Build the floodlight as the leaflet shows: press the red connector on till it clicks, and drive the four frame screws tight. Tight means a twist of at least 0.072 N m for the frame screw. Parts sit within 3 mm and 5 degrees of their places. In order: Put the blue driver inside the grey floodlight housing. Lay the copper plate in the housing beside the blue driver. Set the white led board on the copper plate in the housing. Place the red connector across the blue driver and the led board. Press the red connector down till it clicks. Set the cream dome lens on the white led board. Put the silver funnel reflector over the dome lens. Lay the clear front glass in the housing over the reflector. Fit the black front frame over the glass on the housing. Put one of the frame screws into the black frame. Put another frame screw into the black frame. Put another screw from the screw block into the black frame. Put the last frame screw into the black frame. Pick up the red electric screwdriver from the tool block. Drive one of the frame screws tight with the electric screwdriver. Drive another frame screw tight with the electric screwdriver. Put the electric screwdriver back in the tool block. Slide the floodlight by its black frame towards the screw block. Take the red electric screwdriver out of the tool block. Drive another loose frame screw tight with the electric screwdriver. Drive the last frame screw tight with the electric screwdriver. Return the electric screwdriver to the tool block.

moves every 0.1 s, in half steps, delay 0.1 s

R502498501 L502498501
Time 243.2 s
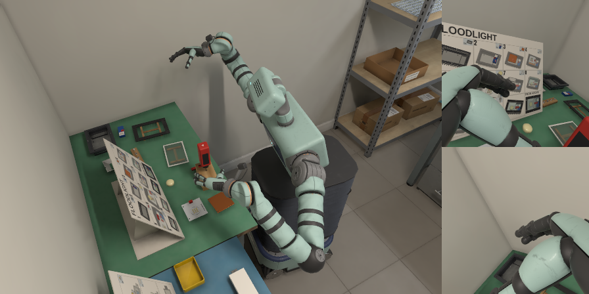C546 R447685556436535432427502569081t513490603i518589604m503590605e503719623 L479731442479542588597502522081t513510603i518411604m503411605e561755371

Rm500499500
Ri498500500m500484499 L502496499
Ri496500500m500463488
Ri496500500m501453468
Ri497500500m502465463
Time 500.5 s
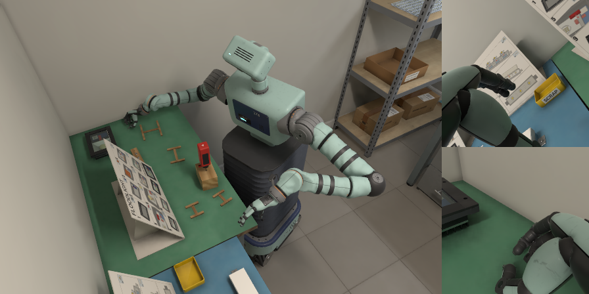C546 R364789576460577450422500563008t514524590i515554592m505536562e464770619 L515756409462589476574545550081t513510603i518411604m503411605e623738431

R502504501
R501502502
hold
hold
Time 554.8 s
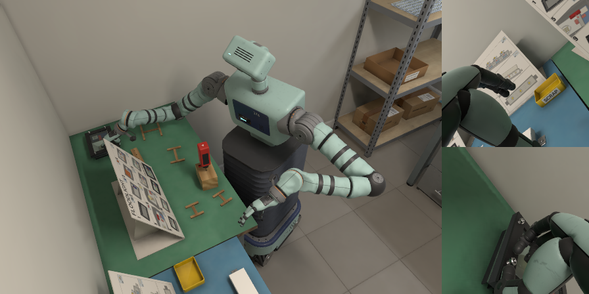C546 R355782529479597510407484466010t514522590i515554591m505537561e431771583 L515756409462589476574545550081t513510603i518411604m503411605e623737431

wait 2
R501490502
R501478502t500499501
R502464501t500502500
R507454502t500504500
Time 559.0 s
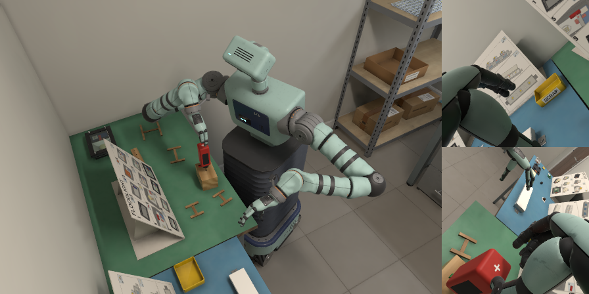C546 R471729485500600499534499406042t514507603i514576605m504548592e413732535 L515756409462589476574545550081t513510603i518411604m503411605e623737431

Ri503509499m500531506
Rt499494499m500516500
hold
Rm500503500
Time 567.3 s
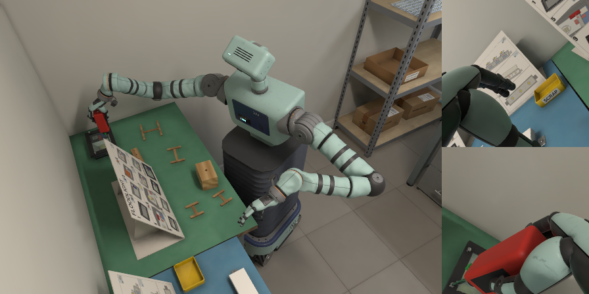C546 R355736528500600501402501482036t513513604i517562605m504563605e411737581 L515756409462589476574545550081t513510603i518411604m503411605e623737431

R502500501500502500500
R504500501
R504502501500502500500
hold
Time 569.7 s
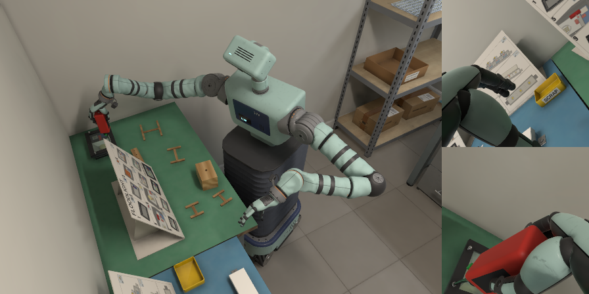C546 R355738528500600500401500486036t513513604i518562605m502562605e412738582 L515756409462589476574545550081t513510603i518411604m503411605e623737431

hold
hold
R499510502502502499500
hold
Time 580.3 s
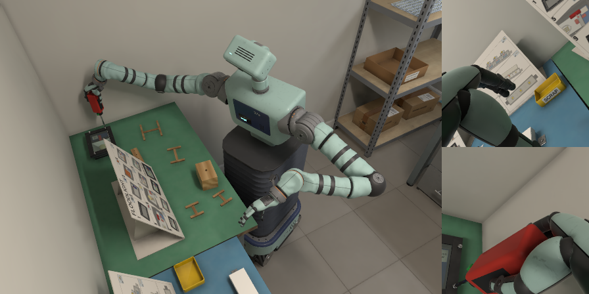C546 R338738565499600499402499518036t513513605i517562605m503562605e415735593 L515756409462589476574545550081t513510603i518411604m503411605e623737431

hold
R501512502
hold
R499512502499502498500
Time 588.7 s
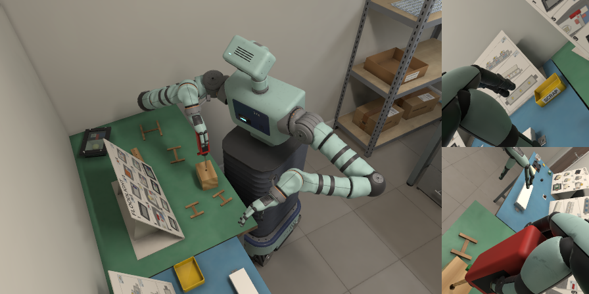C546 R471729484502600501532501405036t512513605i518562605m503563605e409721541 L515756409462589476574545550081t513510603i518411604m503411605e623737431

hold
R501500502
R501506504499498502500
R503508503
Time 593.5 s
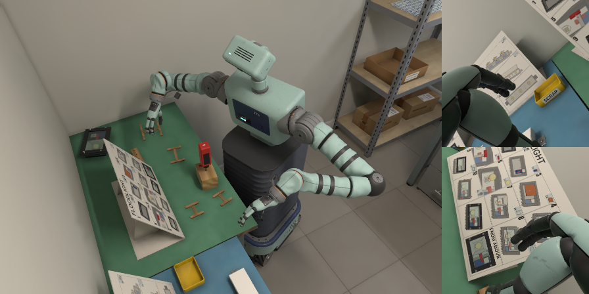C546 R417738515494600495457493410058t513504604i518575605m504575605e418735598 L515756409462589476574545550081t513510603i518411604m503411605e623737431

R419534537498540507500e527552515
R419534537498538507500e526550509
R419534537496538507500e526550505
R419536535496538507500e525550499
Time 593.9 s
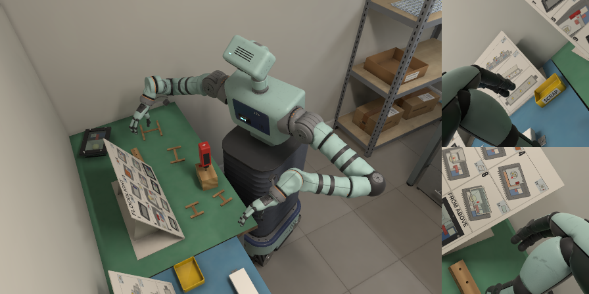C546 R398746522489599494433488427058t513504604i518575605m504575605e424747602 L515756409462589476574545550081t513510603i518411604m503411605e623737431

R418540533496538507500e524550491
R419544530495540510500e523552485
R419548528495538510500e523552479
R416554525495538512500
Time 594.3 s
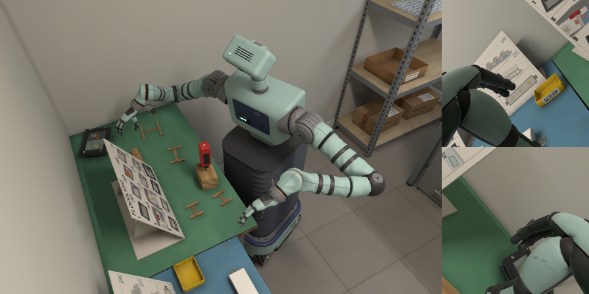C546 R377756530482598493414481452058t513504604i518575605m504575605e430760599 L515756409462589476574545550081t513510603i518411604m503411605e623737431

R415558521495538512500
R418562520493536512500
R424560517494532514500
R431558512496528514500
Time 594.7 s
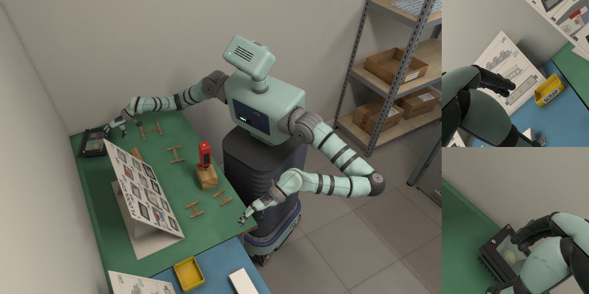C546 R358769534473596494407472477058t513504604i518575605m504575605e433768594 L515756409462589476574545550081t513510603i518411604m503411605e623737431

R448546507497522511500
R466532506498516509500
R482516503
R497504503
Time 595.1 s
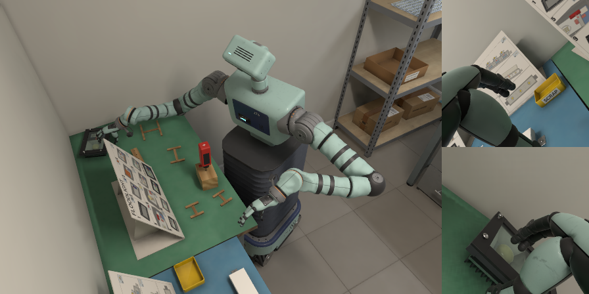C546 R349777535467594496406467489058t513504604i518575605m504575605e433770590 L515756409462589476574545550081t513510603i518411604m503411605e623737431

R502500501499502502500
R502498501
hold
R502500501
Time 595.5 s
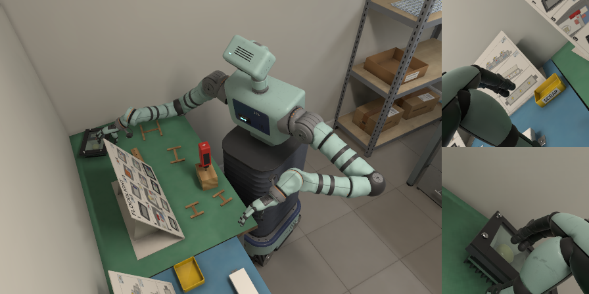C546 R349777535466594496407466490058t513504604i518575605m504575605e434770590 L515756409462589476574545550081t513510603i518411604m503411605e623737431

R500512500
R499520498
R502520499
R502516501
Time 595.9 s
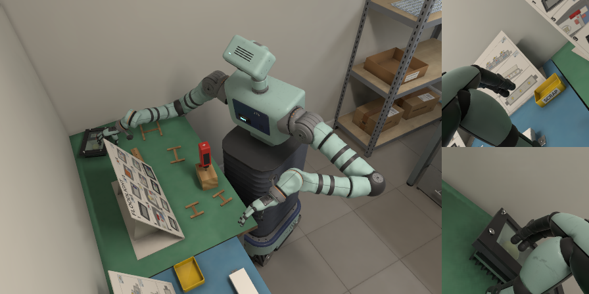C546 R349781534466594496407466490058t513504604i518575605m504575605e434771589 L515756409462589476574545550081t513510603i518411604m503411605e623737431

R504510501
R504504501
R507500502500498500500
R510498505
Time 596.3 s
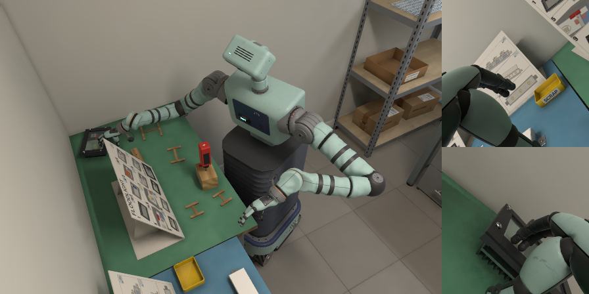C546 R350783534466594496407466490058t513504604i518575605m504575605e436772590 L515756409462589476574545550081t513510603i518411604m503411605e623737431

R511496507500496500500
R512496507500494500500
R515496510500492500500i499498500
R517498514500490500500m499497500
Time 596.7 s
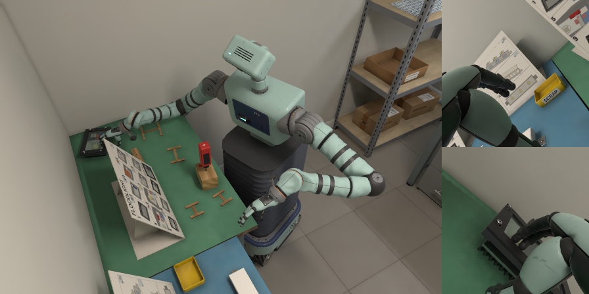C546 R352783536466594495407466486060t513504604i518577605m504577605e438772594 L515756409462589476574545550081t513510603i518411604m503411605e623737431

R516500512500490500500i499496500
R516500512502490499500m499494500
R517500516502490499500m500491500
R515500514499490498500i500496500m500492500
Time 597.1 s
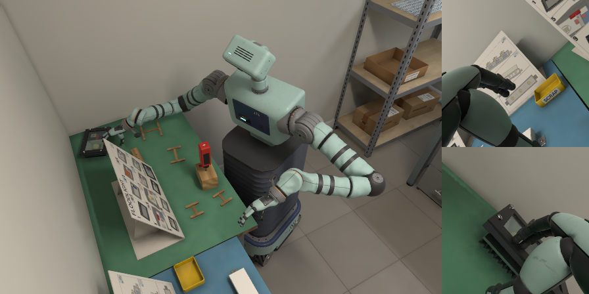C546 R355783538466594493409465479060t513504604i517575605m503578605e439771598 L515756409462589476574545550081t513510603i518411604m503411605e623737431

R513502515499490498500m500492500
R513502515499490498500i500499501
R511502516499492498500i500501500m500493500e506486527
R511502516499492498500
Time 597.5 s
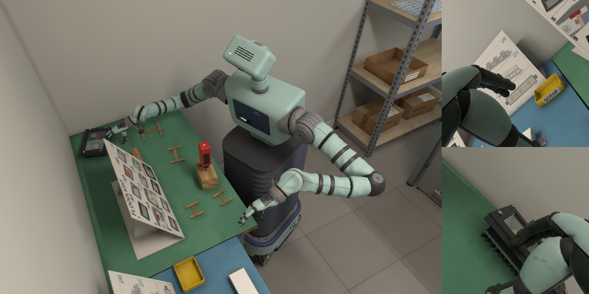C546 R358783541467594490411465472055t513504604i517573606m503571605e442768606 L515756409462589476574545550081t513510603i518411604m503411605e623737431

R513498515500490500500i501502500m500502500
R512496513500490500500m500504500
R507496508i500501500
R503496503
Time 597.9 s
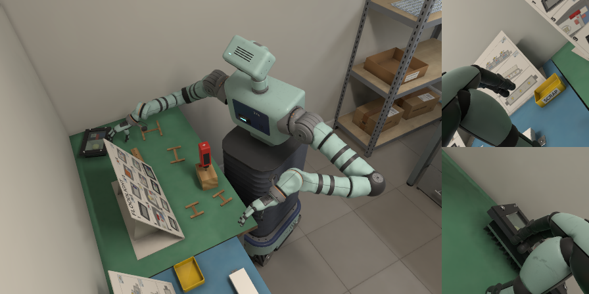C546 R360783543467594488413465466057t513504604i518575605m503573605e444766610 L515756409462589476574545550081t513510603i518411604m503411605e623737431

hold
hold
R500488500m500501500
R497478497500502500500
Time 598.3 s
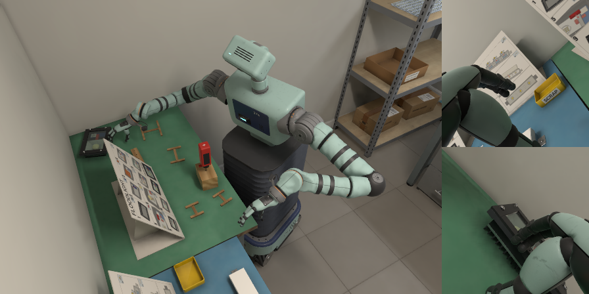C546 R360782543468594488413465466057t513504604i517575605m503574605e444765610 L515756409462589476574545550081t513510603i518411604m503411605e623737431

R488484489500510500500
R480492481500516500500
R476496476500518500500
R476498474500520500500
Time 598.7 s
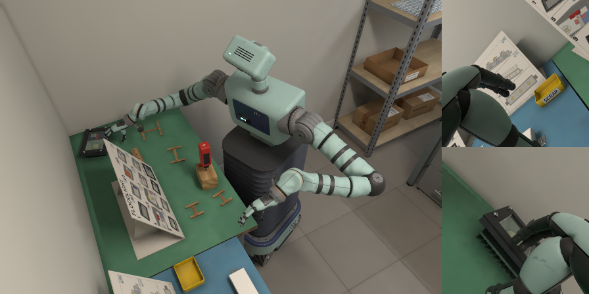C546 R357780540467594491410466474058t513504604i517575605m503575605e440767606 L515756409462589476574545550081t513510603i518411604m503411605e623737431

R474496474500520500500
R476498476500518500500
R482500482500514500500
R490504488500508500500
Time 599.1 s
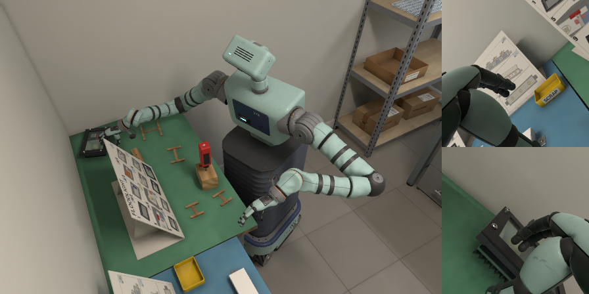C546 R351781535467594495407466487058t513504604i517575605m503575605e435770594 L515756409462589476574545550081t513510603i518411604m503411605e623737431

R496506495500504500500
R500508500
R501506502
R501504502
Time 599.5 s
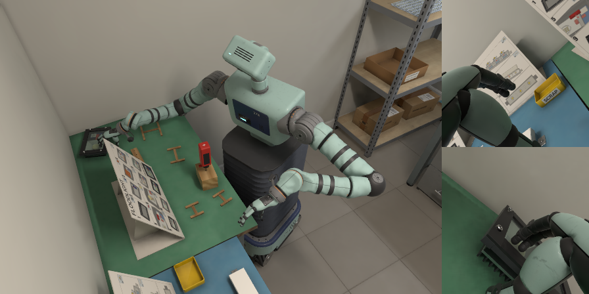C546 R349783534467594497406466489058t513504604i517575605m503575605e435771590 L515756409462589476574545550081t513510603i518411604m503411605e623737431

hold
Rm501500500
R500502500
hold
Rm500499501
R501502502498500501500
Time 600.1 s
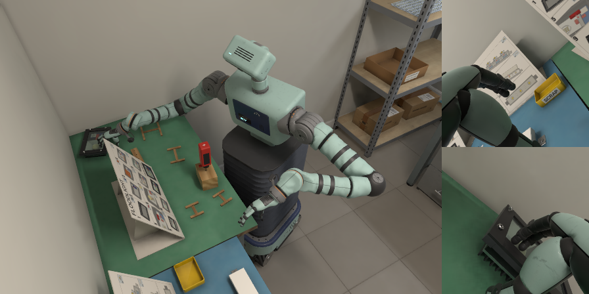C546 R349783534466594497407466490058t513504604i517575605m503576605e435771590 L515756409462589476574545550081t513510603i518411604m503411605e623737431

R501504502m500498501
R502504501
hold
R505504503
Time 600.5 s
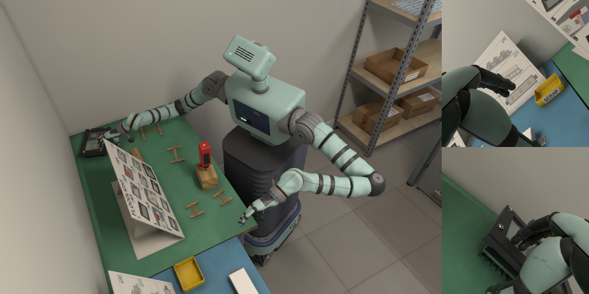C546 R350783534465594496407465490059t513504604i517575605m503576605e435772591 L515756409462589476574545550081t513510603i518411604m503411605e623737431

R507506504m501496500
R510506505499498498500
R512506507499496498500m500493500
R514504511501492498500i500498500
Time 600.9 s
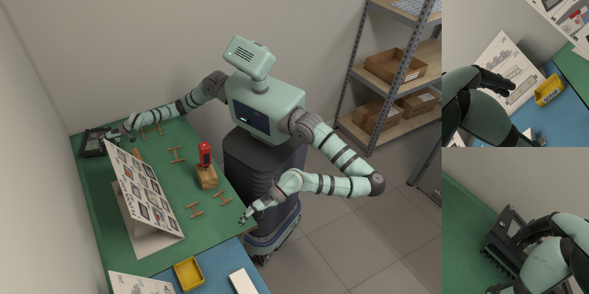C546 R351784534465593495407464489061t513504604i518577605m504579605e436772592 L515756409462589476574545550081t513510603i518411604m503411605e623737431

R517504514501490498500i500496500m500491500
R517504514499490496500i500493501m500489500
R517504516499492496500i500491501m500488500
R517506514499494498500i499489501m499486500
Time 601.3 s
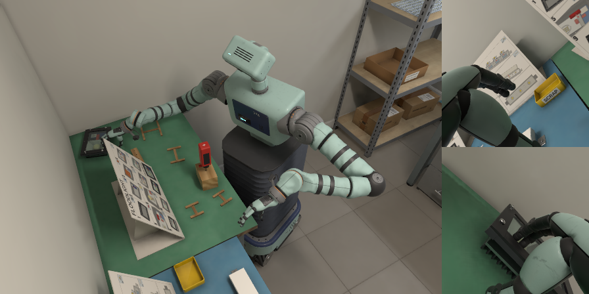C546 R354784536466594493408465482064t513504604i518581605m505581605e438771598 L515756409462589476574545550081t513510603i518411604m503411605e623737431

R512506511501496498500i499488501m499485499
R507506510501498498500i499488501m498484499
Ri499487501m498484499
Ri499487501m498484499
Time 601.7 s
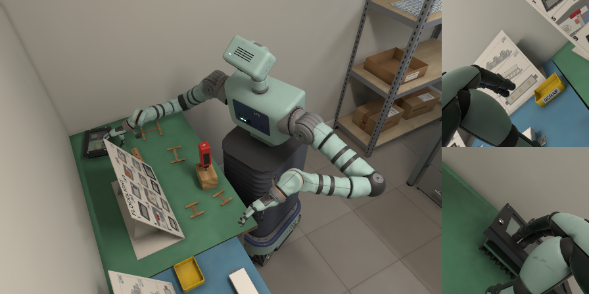C546 R355784537465593492409464479062t513504604i519579605m504579605e439770600 L515756409462589476574545550081t513510603i518411604m503411605e623737431

Ri499487500m499484498
Ri499487500m499483498
Ri498487500
hold
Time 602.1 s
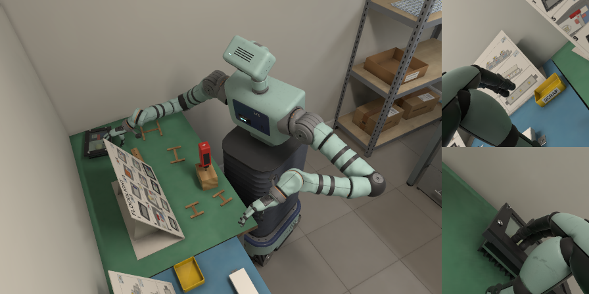C546 R355783537465593492409464479059t513504604i518575605m503576605e439770600 L515756409462589476574545550081t513510603i518411604m503411605e623737431

Ri498488500
Ri499488500m500485498
R507508508501500496500
R511506509501498496500m500485499
R514506512499496496500
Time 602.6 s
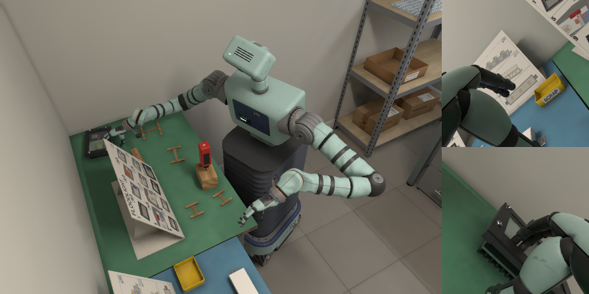C546 R356783537465593492409464478057t513504604i518573605m503574605e440770601 L515756409462589476574545550081t513510603i518411604m503411605e623737431

R515508516499492496500
R518508520501490498500
R519508521501490498500i499491500
R518506520501492496500i499492500
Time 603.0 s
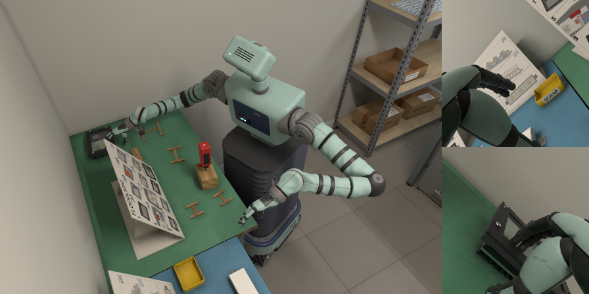C546 R359783539465593489411464472056t513504604i518572606m504573605e441768605 L515756409462589476574545550081t513510603i518411604m503411605e623737431

R516506520501492496500m499488499
R514508519501494496500i499494500
R511508517501496496500m499489499
R508506514501496498500i499495500m499489499
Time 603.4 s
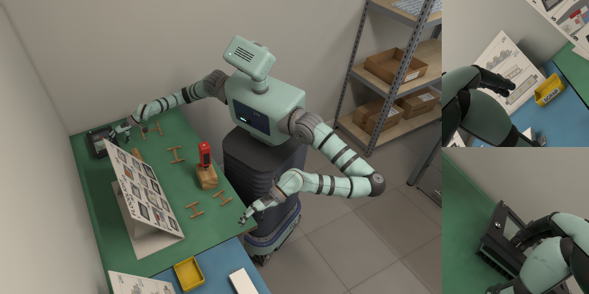C546 R361783541467594487413465466056t513504604i517572606m504573605e444766610 L515756409462589476574545550081t513510603i518411604m503411605e623737431

R506506513
Ri500496500m499490499
hold
Ri500496500
Ri499496500m499490499
R501498502500500500500i499497500
R499496502m499491499
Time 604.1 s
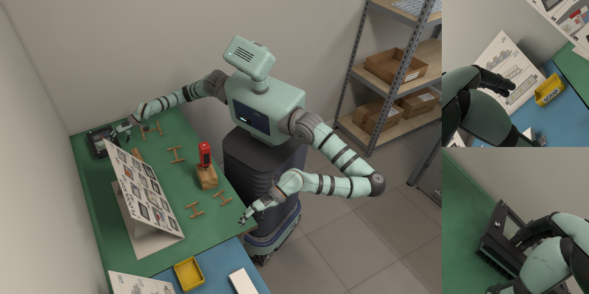C546 R362783542467594487414465464056t513504604i518573606m503574605e445765612 L515756409462589476574545550081t513510603i518411604m503411605e623737431

R498494507499502496500t500499500i499499500
R500480506t500498500i500502500m500496499
R502464501501502498500m500498499
R518446490506502492500i501504500m500504500
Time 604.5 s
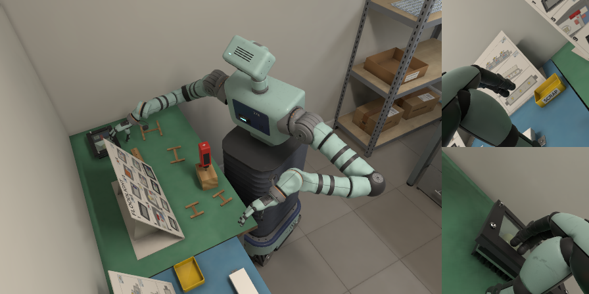C546 R361781543468594487413465464054t513504604i517572606m503568605e443764612 L515756409462589476574545550081t513510603i518411604m503411605e623737431

R538432480510502485500i501504500m501508501
R556426471514500477500m501507501
R567424465519500471500e432412489
R573424464519496471500m500502500
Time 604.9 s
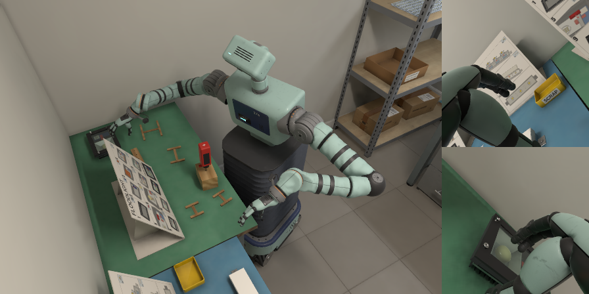C546 R369768539478597493410477463060t512502604i518576606m503575605e435755611 L515756409462589476574545550081t513510603i518411604m503411605e623737431

R577426465517492474500
R581430465513482480500
R583436465510474485500
R584444467505468490500e482442489
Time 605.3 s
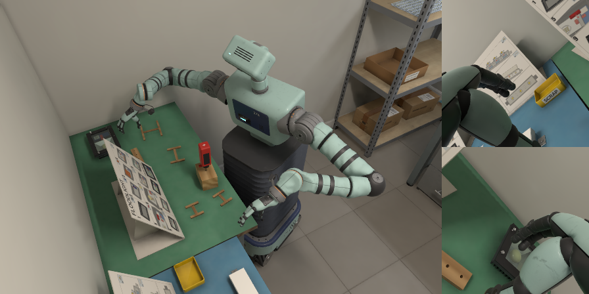C546 R389751530496600506412500453062t513502604i518577606m503576605e422727608 L515756409462589476574545550081t513510603i518411604m503411605e623737431

R581452470502464493500e488466489
R576456469500460494500
R576454469498460494500
R579458470498462494500
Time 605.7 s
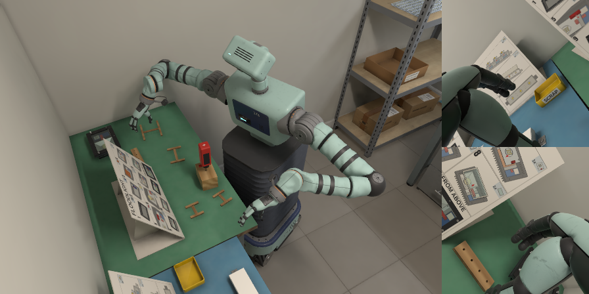C546 R404742524498600508426504433062t513502604i518577606m503576605e420721607 L515756409462589476574545550081t513510603i518411604m503411605e623737431

R578458468498462494500e489456478
R578460466498462494500e488458472
R578464466498462494500
R577470465498460494500e490452467
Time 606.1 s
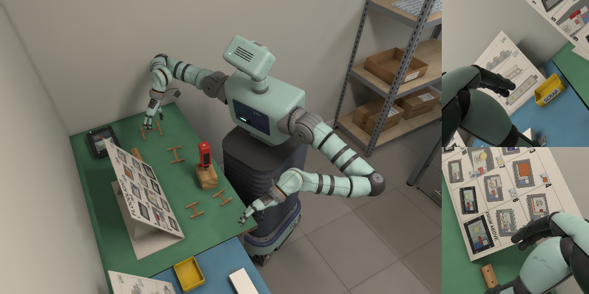C546 R423733515499600507451506413062t513502604i518577606m503576605e418708601 L515756409462589476574545550081t513510603i518411604m503411605e623737431

R578474462498460494500e477478451
R577480458497460497500e464508427
R577484456497462497500e457526413
R578490454497462497500
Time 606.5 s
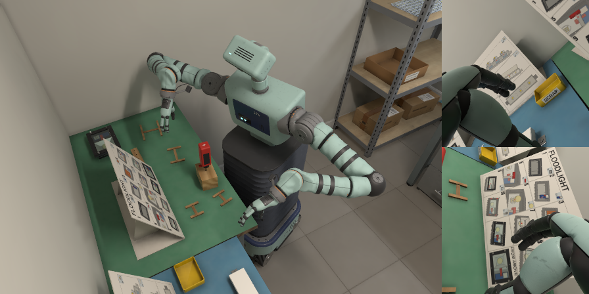C546 R438728508498600507475506403062t513502604i518577606m503576605e414706592 L515756409462589476574545550081t513510603i518411604m503411605e623737431

R579496451497460497500
R579498451495460497500
R579502451495462497500
R576506452495464497500e498532390
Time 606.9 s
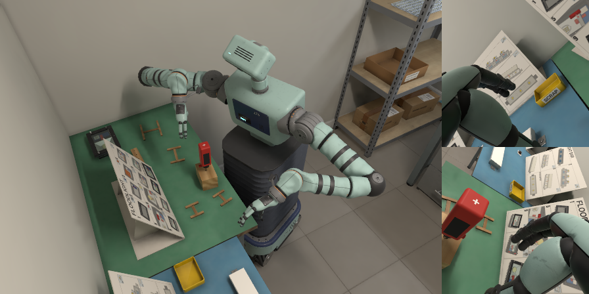C546 R454728497498600505504505400062t513502604i518577606m503576605e407710569 L515756409462589476574545550081t513510603i518411604m503411605e623737431

R570508454495466497500e505538396
R556508463495472497500
R540506473496480499500
R523502487498490499500
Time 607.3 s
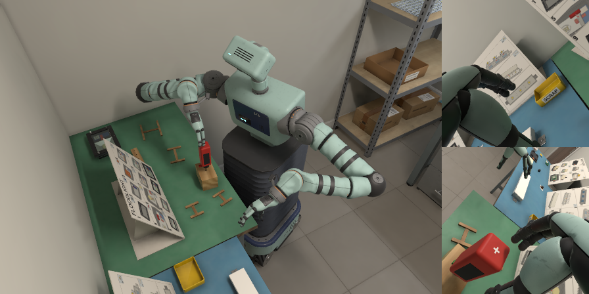C546 R469730487498600502529502404062t513502604i518577606m503576605e408716547 L515756409462589476574545550081t513510603i518411604m503411605e623737431

hold
hold
hold
hold
